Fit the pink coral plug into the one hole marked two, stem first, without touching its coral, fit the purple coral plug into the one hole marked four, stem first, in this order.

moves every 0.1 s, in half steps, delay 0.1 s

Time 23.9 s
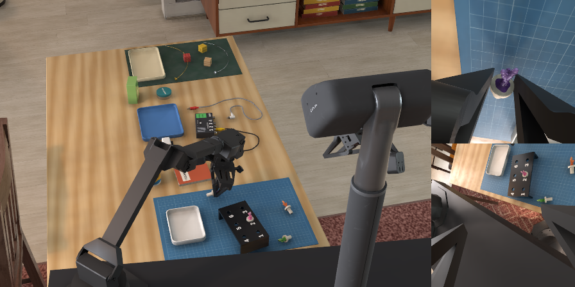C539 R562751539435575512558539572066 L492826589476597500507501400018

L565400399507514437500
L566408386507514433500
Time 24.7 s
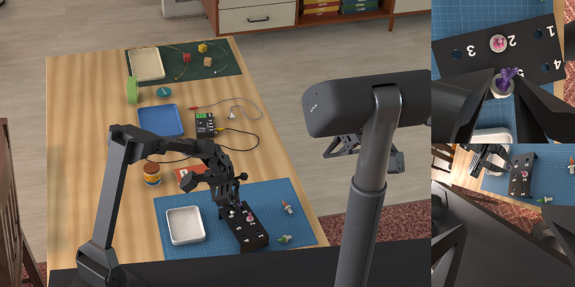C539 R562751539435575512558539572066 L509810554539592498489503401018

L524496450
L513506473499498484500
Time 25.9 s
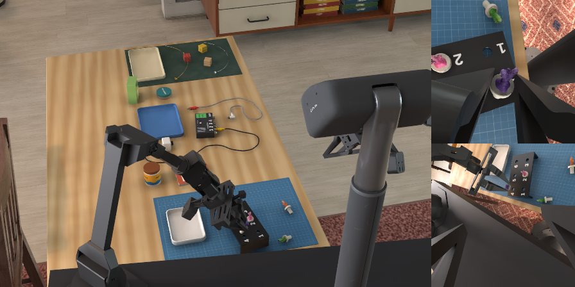C539 R562751539435575512558539572066 L512814542556583497488505401018

L511500506
L511498506
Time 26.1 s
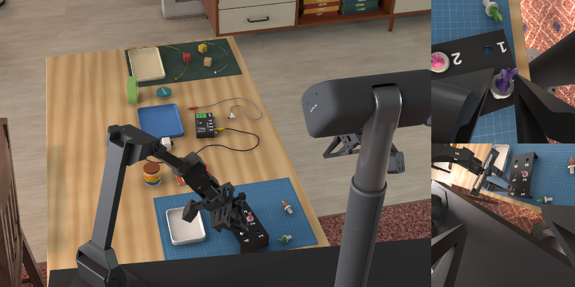C539 R562751539435575512558539572066 L513815542557582497489505401018

hold
hold
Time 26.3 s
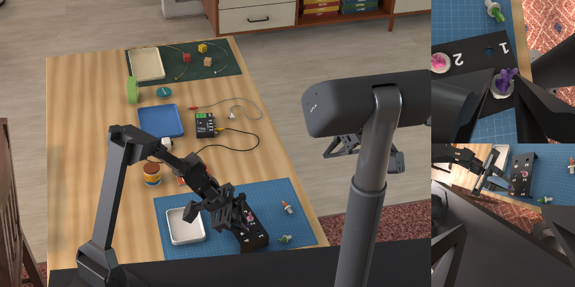C539 R562751539435575512558539572066 L513816543557582498490505401018

hold
hold
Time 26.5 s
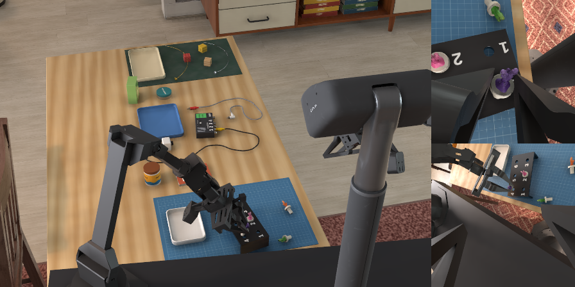C539 R562751539435575512558539572066 L513817542557582498490505401018

L511492502502504498500
L511494502
L513496501504504497500
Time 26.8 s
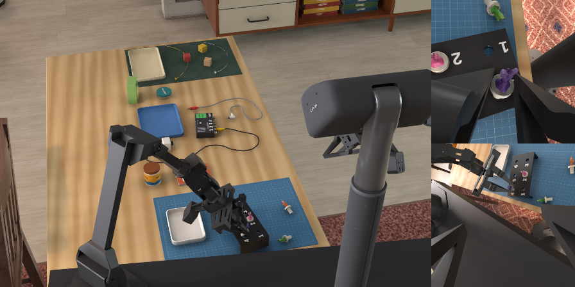C539 R562751539435575512558539572066 L513817542557582498489505401018

L515496503
L515498505
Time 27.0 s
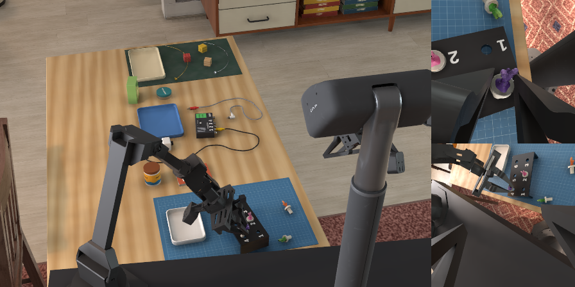C539 R562751539435575512558539572066 L513817542557582497489504401018

L515498503504502499500
L513500501
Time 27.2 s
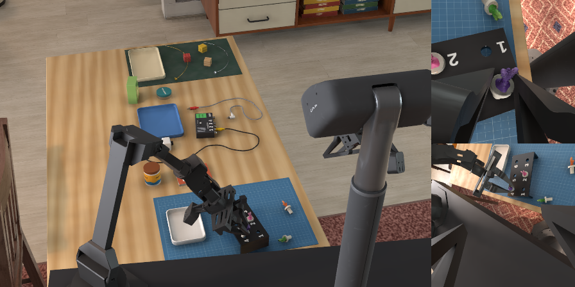C539 R562751539435575512558539572066 L514818542557582497489505401018

hold
hold
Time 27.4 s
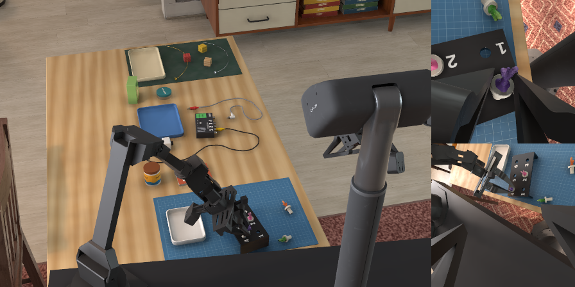C539 R562751539435575512558539572066 L514818542557582498488505401018

hold
L509494502502502498500
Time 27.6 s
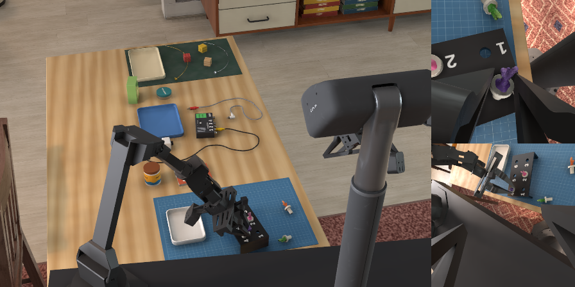C539 R562751539435575512558539572066 L514819542557582498488505401018

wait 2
L507494505502500498500
L504494507
L501498506499500494500
L498502502498500490500
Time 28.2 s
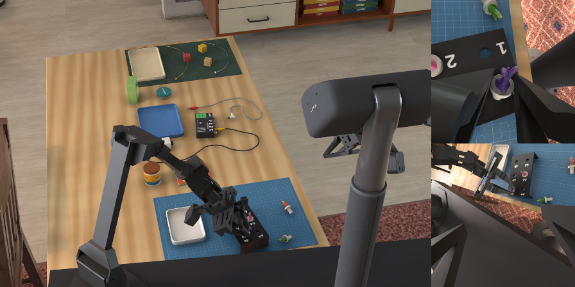C539 R562751539435575512558539572066 L514819542557582498488505401018

L496504501497500486500
L494504499496498482500
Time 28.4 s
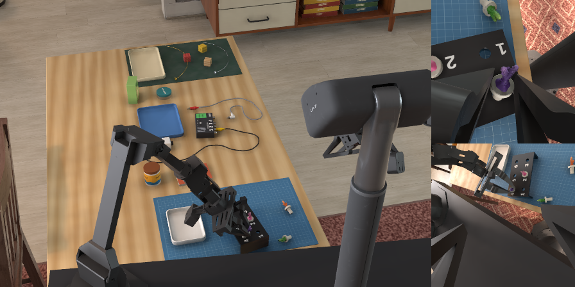C539 R562751539435575512558539572066 L514819542558581497487505401018

L492504500496498480500
L492504500496496480500
